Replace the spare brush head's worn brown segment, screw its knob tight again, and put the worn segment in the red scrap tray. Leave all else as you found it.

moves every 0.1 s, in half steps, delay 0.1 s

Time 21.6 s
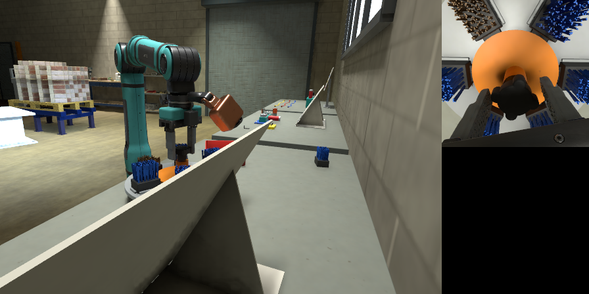C516 R475554422500600500568500574062

R497498501497640501500
R499498502497640501500
R498496504497640501500
R498496504500640500500
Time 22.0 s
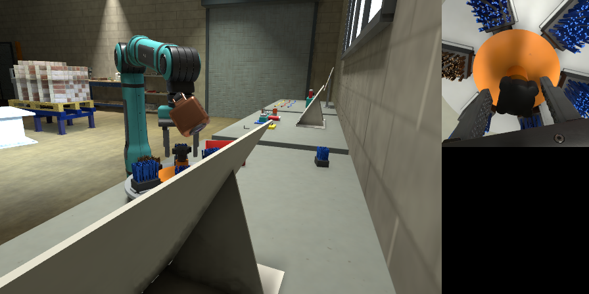C516 R475554422500600500599500510062

R499498502500640500500
R499498502500642500500
R499498502499642502500
R499498502499640502500
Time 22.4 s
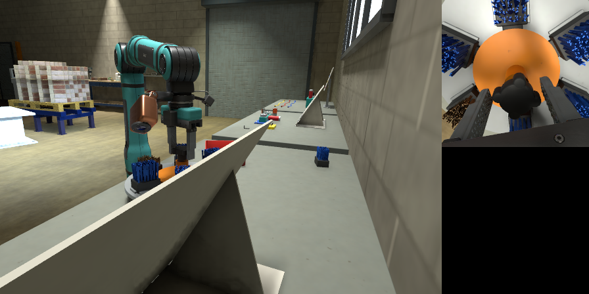C516 R475554422500600500567500426062

R499498502500638500500
R499498502500624500500
R499498502500604500500
R499498502502566501500
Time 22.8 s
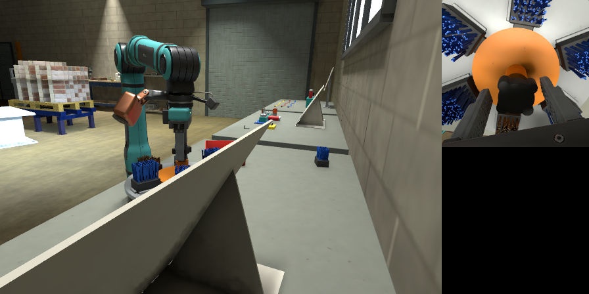C516 R475554422500600500494500400062

hold
hold
R496496503500502500465
hold
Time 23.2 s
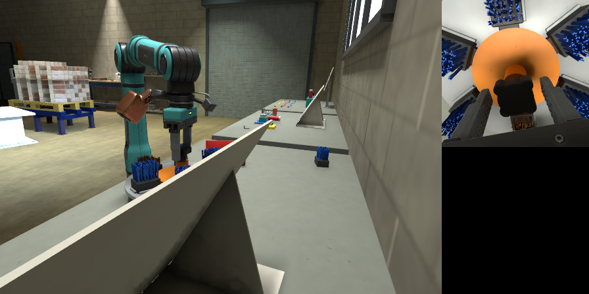C516 R475554422500600500473500404062

hold
hold
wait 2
R498496504500470500500
R498496504500440500500
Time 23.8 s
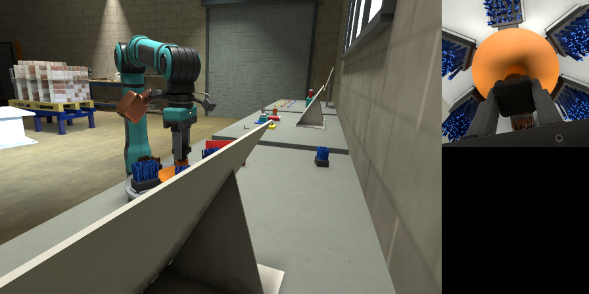C516 R475554421500600500473500404038

R498496504500402500500
R498496504500380500500
R498496504500364500500
R497496505500360500500
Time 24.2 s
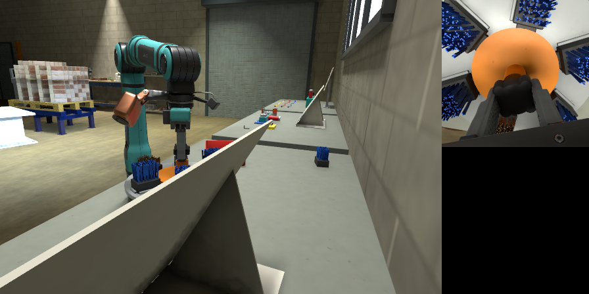C516 R475554421500600500519500402038

R497496505500358500500
R497496505500358500500
R497496505500356500500
R497496505500358500500
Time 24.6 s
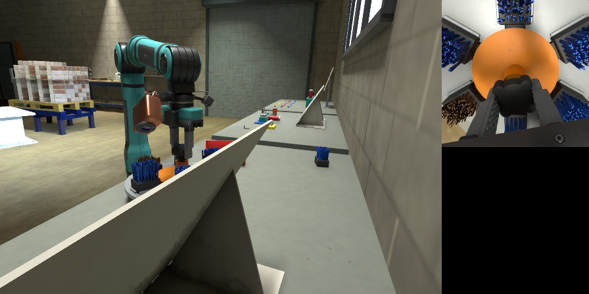C516 R475554421500600500579500439038

R497496505500358500500
R497496505500358500500
R497496505502356501500
R496496505502356501500
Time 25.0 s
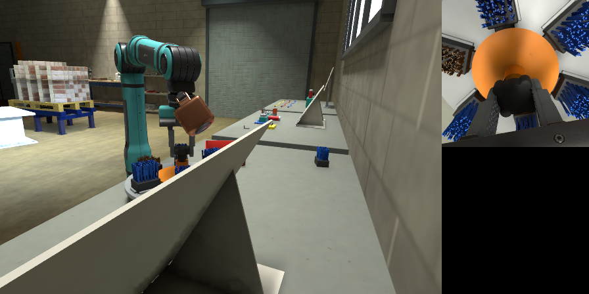C516 R476554421500600499596500527038

R496496505502358501500
R496496505502358501500
R496496505502358501500
R496496505502358501500
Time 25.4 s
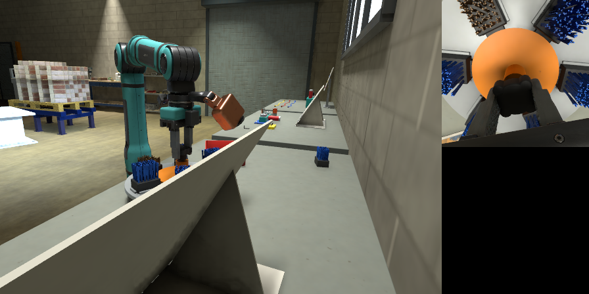C516 R476554421500600499544500590038

R496496505502358501500
R496496505500358500500
R496496505500358500500
R496496505500360500500
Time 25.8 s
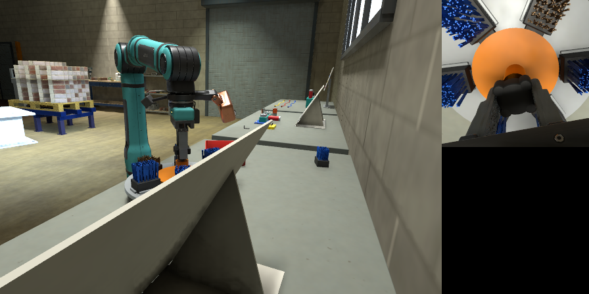C516 R476554421501600500463500593038

R496496505499376502500
R496496505499398502500
R496496505500430500500
R496496503500460500524
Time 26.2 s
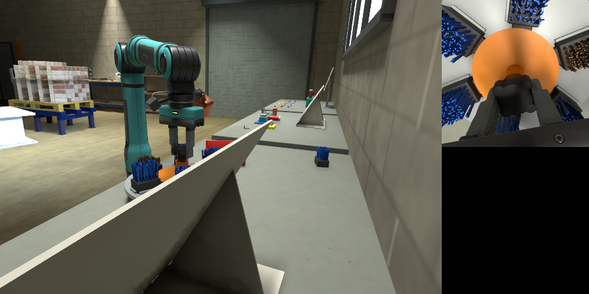C516 R476554422501600500410501544038

R496496503500482500500
hold
hold
R499498502499504502500
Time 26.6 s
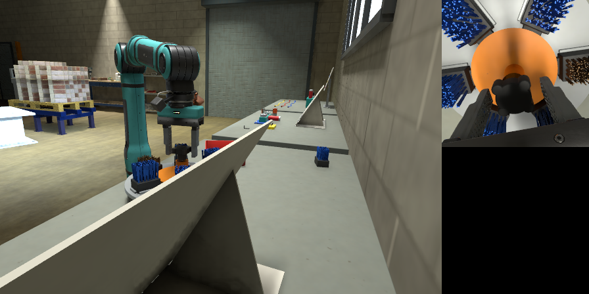C516 R475554422501600500404501527062

R498498504499530502500
R498498504500562500500
R499498502500598500500
R497498501500622500500
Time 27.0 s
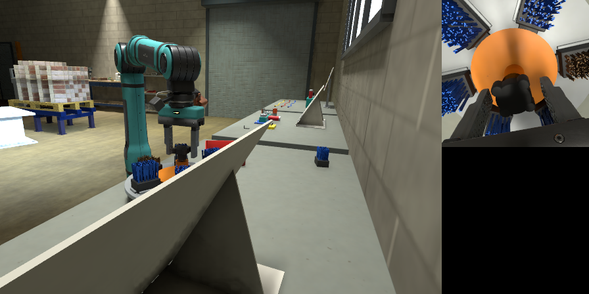C516 R475554422500600500409500540062

R497498501500634500500
R498498504498640499500
R498498504498640499500
R498496504498640499500
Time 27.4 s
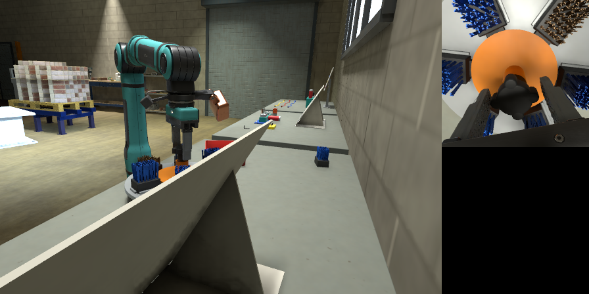C516 R475554422500600500460499592062

R499496502498640499500
R499498502498640499500
R499498502498642499500
R499498502500640500500
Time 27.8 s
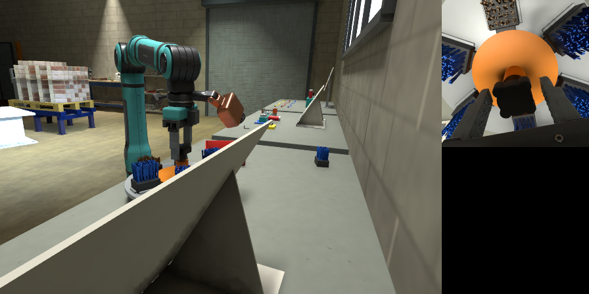C516 R475554422500600500541500591062

R499496502500640500500
R499498502499640502500
R496498503497642501500
R496498503497642501500
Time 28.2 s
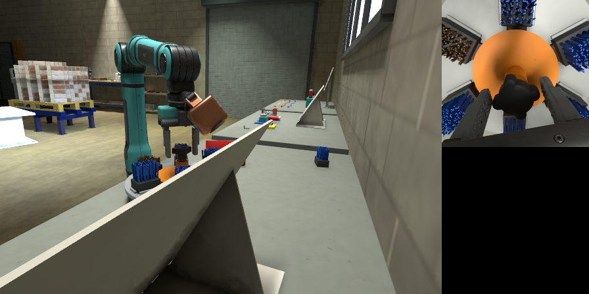C516 R475554422500600501592500540062

R498496504498640499500
R499498502500640500500
R499498502500640500500
R499498502501640503500
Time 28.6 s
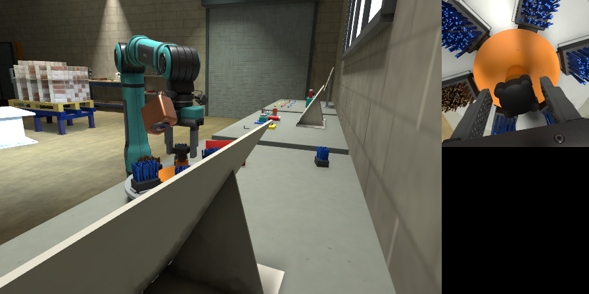C516 R475554422500600500586500450062

R499498502499640502500
R499498502500638500500
R499498502500624500500
R498496504500604500500
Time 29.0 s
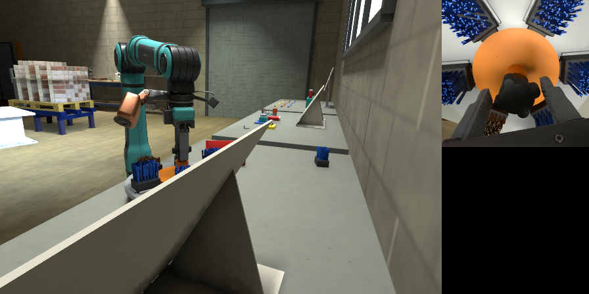C516 R475554422500600500531500405062

R499496502502566501500
hold
R499498502500510500500
R499498502500502500465
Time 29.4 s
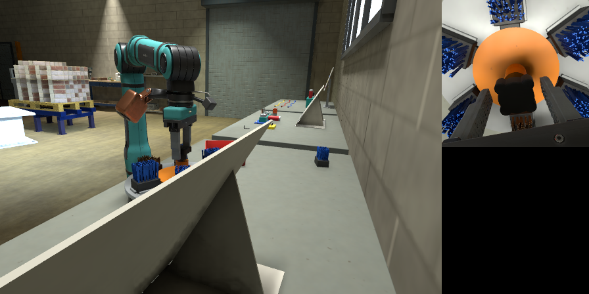C516 R475554422500600500474500403062

hold
hold
hold
hold
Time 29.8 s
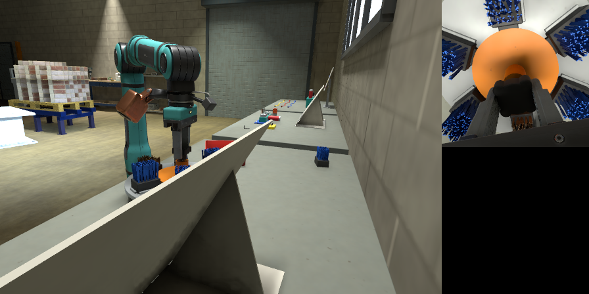C516 R475554421500600500473500404038

hold
R496498505500472500500
R496498505500440500500
R496498505500402500500
R497498505500378500500
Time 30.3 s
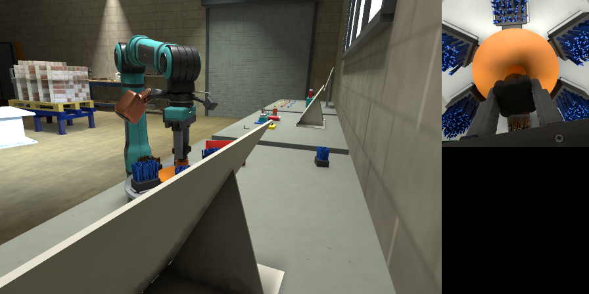C516 R475554421500600500486500401038

R497498505500364500500
R497498505500360500500
R497498505500358500500
R497498505500358500500
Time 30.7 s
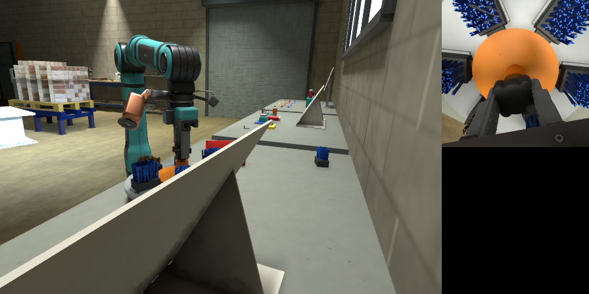C516 R475554421500600500557500418038

R496498505500358500500
R496498505500358500500
R496498505500358500500
R496498505502358501500
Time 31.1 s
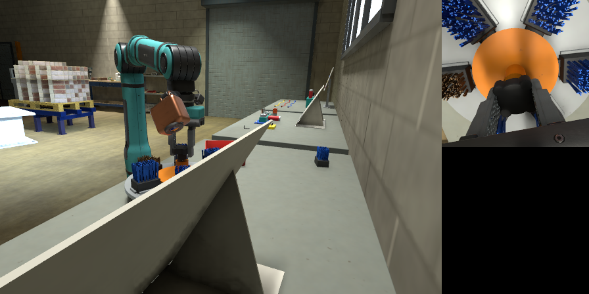C516 R475554421500600500599500486038

R496498505502358501500
R496498505502358501500
R496498505500358500500
R496498505502358501500
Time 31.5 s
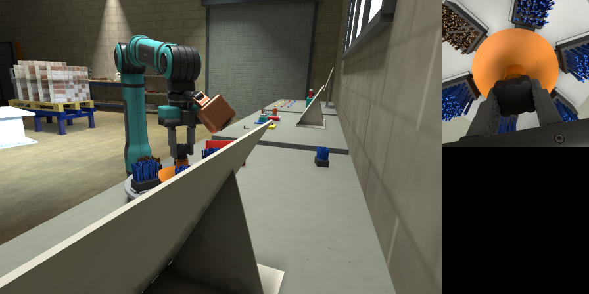C516 R476554421500600499577500564038

R496498505502358501500
R496498505502358501500
R496498505500358500500
R496498505500356500500
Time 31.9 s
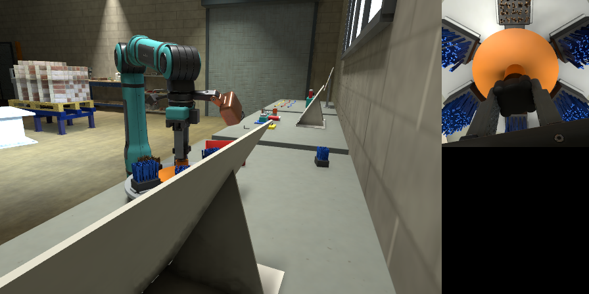C516 R476554421500600500504500600038

R496498505500356500500
R496498505500360500500
R496498505500376500500
R496498505500398500500
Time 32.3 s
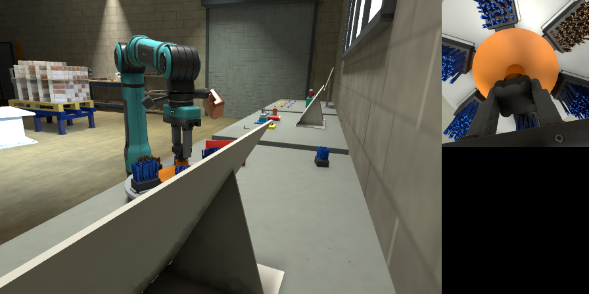C516 R476554421501600500436501577038

R496498505499432502500
R496498505500460500524
hold
hold
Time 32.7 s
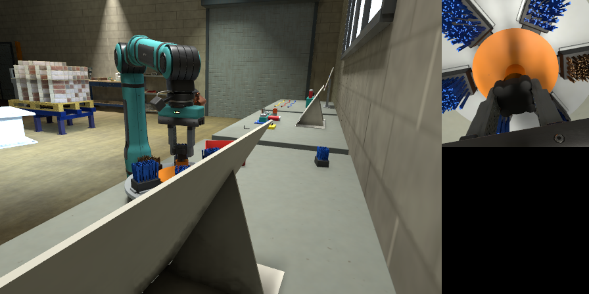C516 R475554422500600500404500529042

hold
R500498500499504502500
R499498502499522502500
R499498502500548500500
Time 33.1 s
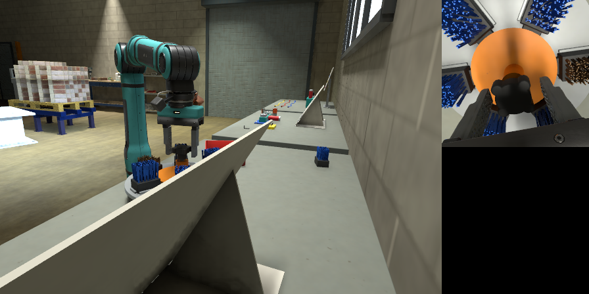C516 R475554422501600500404500527062

R499498502500582500500
R499496502500608500500
R499496502500624500500
R498496504498630499500
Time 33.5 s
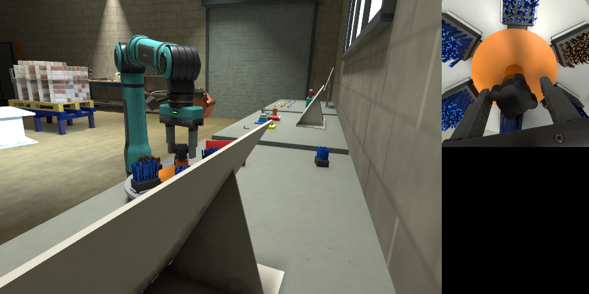C516 R475554422500600500422500563062

R496498503498632499500
R496498503498632499500
R499498502498632499500
R499498502498632499500
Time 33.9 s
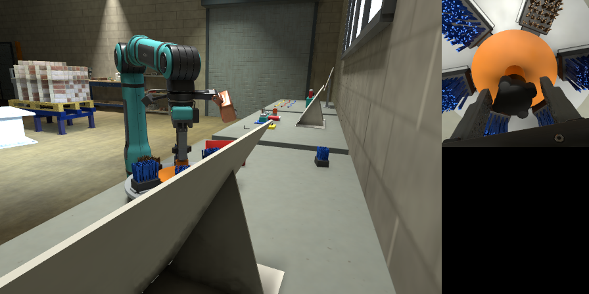C516 R475554422500600500488500599062

R499498502500630500500
R498498504500630500500
R499498502500630500500
R498496504497632501500
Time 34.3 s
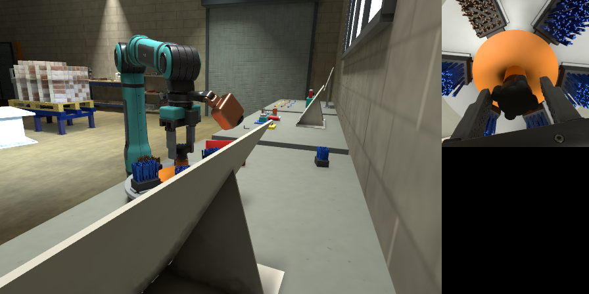C516 R475554422500600501561500579062

R499496502497632501500
R498496504497628501500
R499498502500610500500
R499498502500588500500
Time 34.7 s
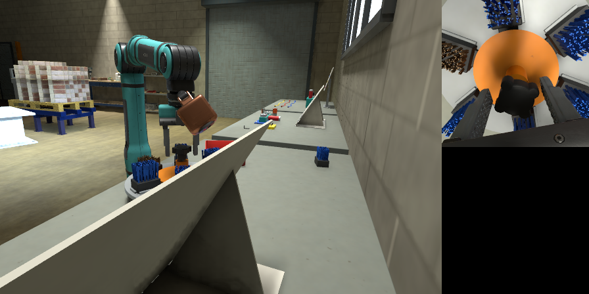C516 R475553422500600500599500513062

R499498502500554500500
hold
hold
R497498501500500500465
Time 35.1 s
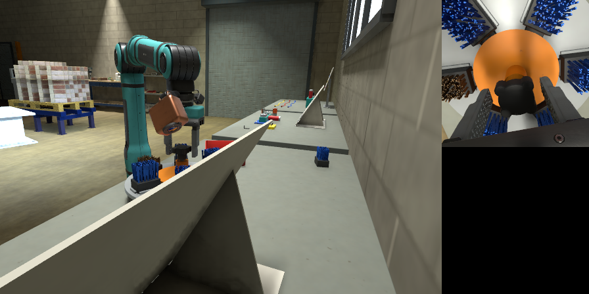C516 R475554422500600500596500473062

hold
hold
hold
hold
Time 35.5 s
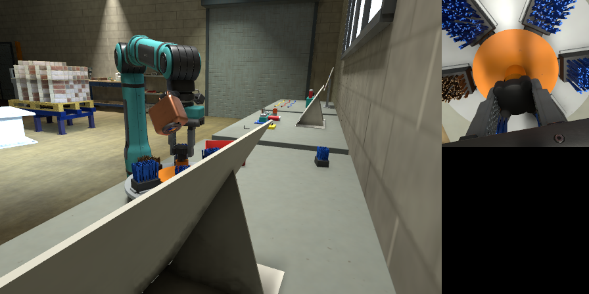C516 R475554421500600500596500473038

hold
R496496505499476502500
R496496505500448500500
R496496505500410500500
R496496505500382500500
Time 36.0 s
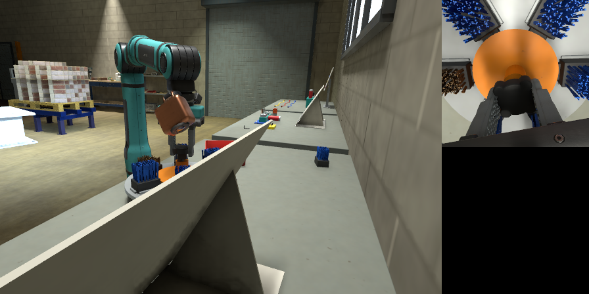C516 R475554422500600500600500490038

R496496503500366500500
R496494503500360500500
R496494503500358500500
R496494503500356500500
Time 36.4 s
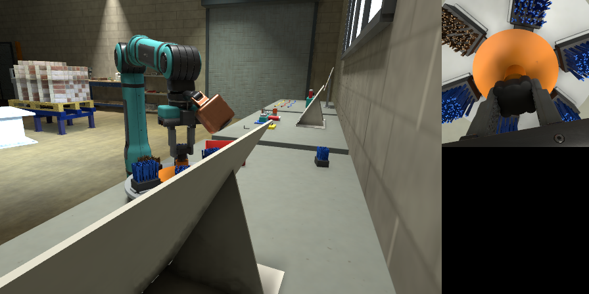C516 R475554421500600500579500562038

R496494505500356500500
R496494505500358500500
R497492505500358500500
R497492505500362500500
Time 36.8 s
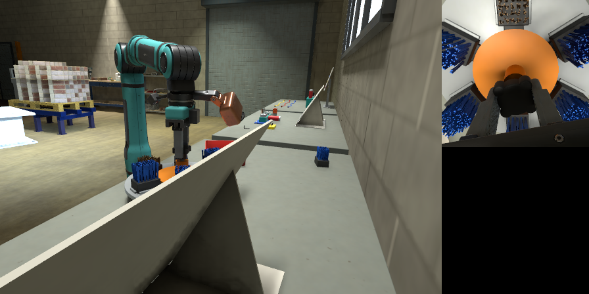C516 R475553421500600500506500600038

R497492505500380500500
R497492505500404500500
R497492505500440500500
hold
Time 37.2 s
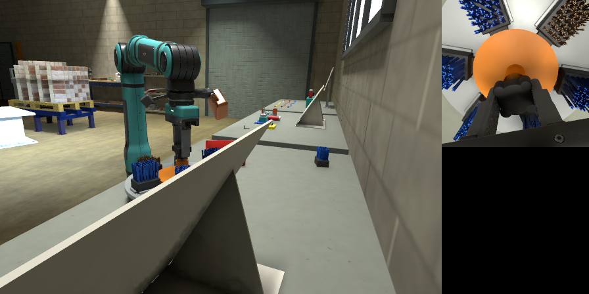C516 R475553422500600499443501582038

R498496504
hold
hold
R498490504
R498484504
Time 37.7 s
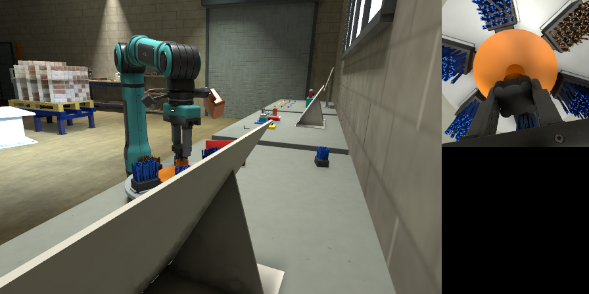C516 R475553422500600499437501578038

R498472504
R496464503
R496464503
R499470502
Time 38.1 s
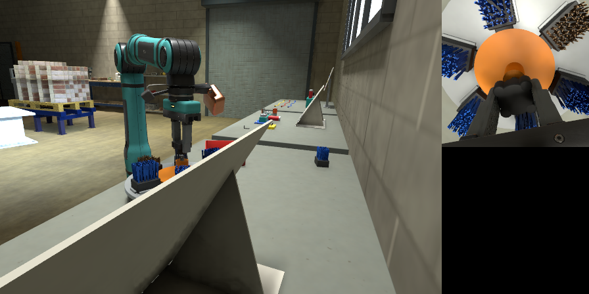C516 R475549422500600500437500577038

R499480502
hold
hold
hold
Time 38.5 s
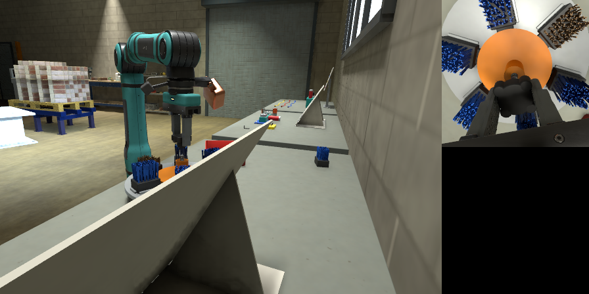C516 R475546422500600500437500577038

R508498506500504500500
R523498511500512500500
R560498522500528500500
R595496532501544498500
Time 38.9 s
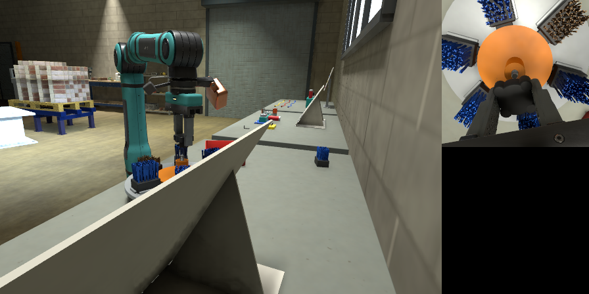C516 R478546422500600500440500580038

R624496542501556498500
R639498547501562498500
R647500550501566498500
R649506549499566497500
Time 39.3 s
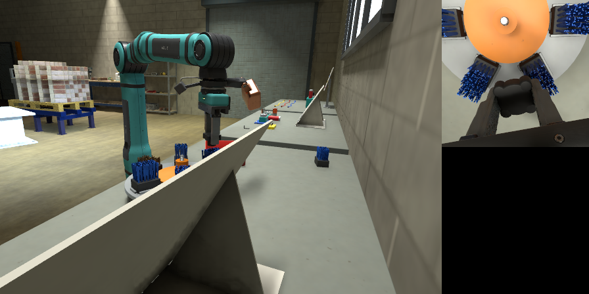C516 R498546429499600500469500595038

R647528550499566497500
R641554548499564497500
R620582542501554498500
R591596532501542498500
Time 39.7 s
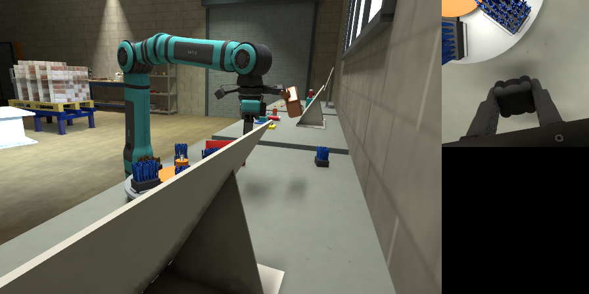C516 R520550435499600500502500600038

R554602521501526498500
R525602512
R508592506
R501580503
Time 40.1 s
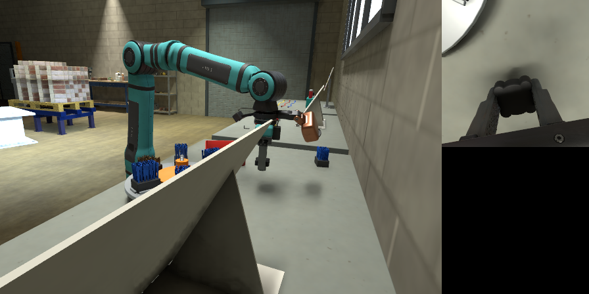C516 R533569439500600500522500598038

R499562502498500499500
R497546501
R497526501
R497512501
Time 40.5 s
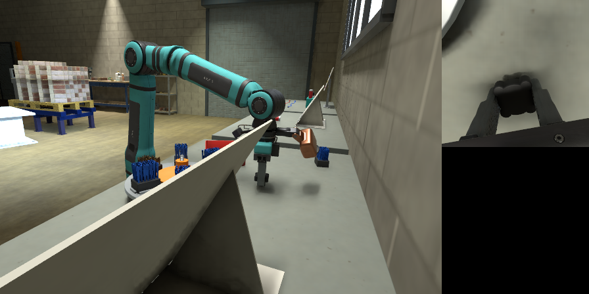C516 R533579439500600500522500598038

R499502502
hold
hold
R499498502500500500526
hold
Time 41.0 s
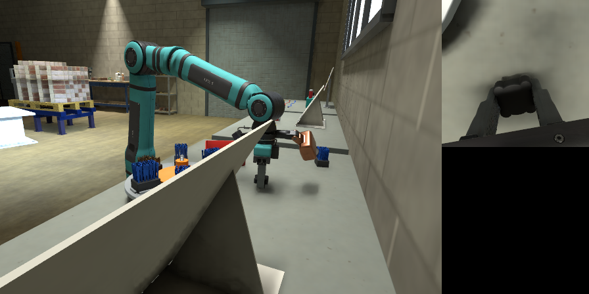C516 R533581439500600500522500598038

hold
hold
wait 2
R499488502
R499476502
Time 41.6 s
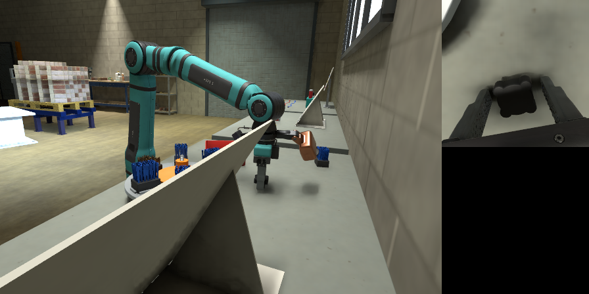C516 R533581439500600500522500598064

R499446502
R496416503
R496392503
R491380500
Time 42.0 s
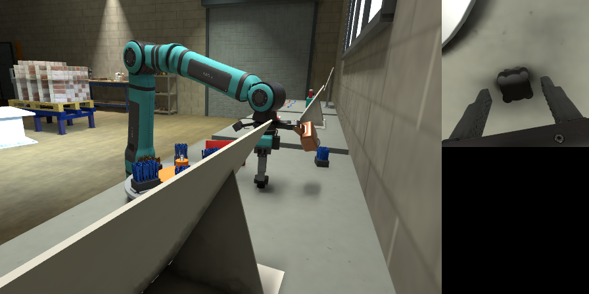C516 R533572439500600500522500598064

R469384492500504500500
R438398481500506500500
R398428471500508500500
R373460464500510500500
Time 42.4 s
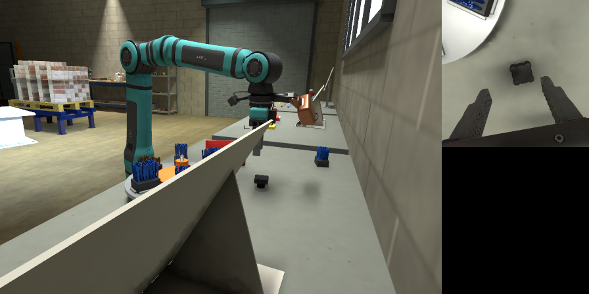C516 R527553437500600500524500597064

R356484458500512500500
R351494455499514502500
R349498454499514502500
R351498455499514502500
